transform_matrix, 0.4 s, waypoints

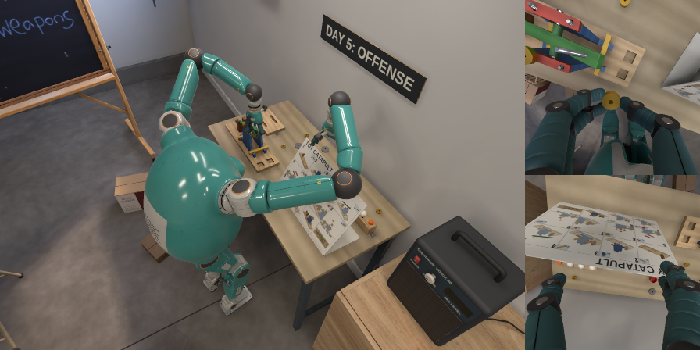R 453 -239 339, 0 0 -100, 0 100 0, 126, tips 0 -75 146, 12 74 147, -12 74 147. L 388 146 204, -1 -1 -100, 12 -99 0, 17, tips 0 17 145, 12 -18 146, -12 -15 146. Base. Camera -309 -760 1204, 42 51 -75, 77 -64 -1
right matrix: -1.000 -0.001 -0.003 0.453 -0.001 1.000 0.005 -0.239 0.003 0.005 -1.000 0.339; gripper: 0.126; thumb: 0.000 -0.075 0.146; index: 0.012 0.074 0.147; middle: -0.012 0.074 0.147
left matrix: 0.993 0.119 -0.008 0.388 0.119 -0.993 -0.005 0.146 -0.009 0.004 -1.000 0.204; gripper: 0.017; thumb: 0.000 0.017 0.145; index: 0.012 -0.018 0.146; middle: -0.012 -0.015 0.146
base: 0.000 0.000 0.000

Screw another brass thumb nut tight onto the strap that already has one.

right matrix: -1.000 -0.001 -0.003 0.453 -0.001 1.000 0.004 -0.239 0.003 0.004 -1.000 0.339
left matrix: 0.974 0.225 -0.012 0.414 0.225 -0.974 0.006 0.223 -0.011 -0.009 -1.000 0.217; gripper: 0.002; thumb: 0.000 0.007 0.141; index: 0.012 -0.009 0.144; middle: -0.012 -0.008 0.144
